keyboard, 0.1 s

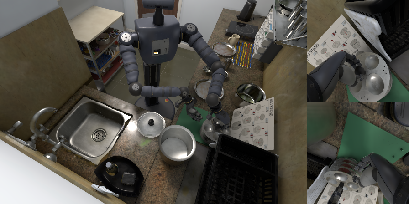R 327 912 520, 75 20 -63, -15 98 13, 18, tips 15 30 124, 21 64 126, 4 63 125, -13 64 122, -28 66 109. L 423 875 444, 0 100 0, -88 0 48, 24, tips 15 -27 124, 24 -66 125, 3 -66 125, -10 -40 58, -21 -40 52. Base. Camera 1028, 1 81 59, 100 -1 0

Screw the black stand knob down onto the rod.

L> w1 e12 x15
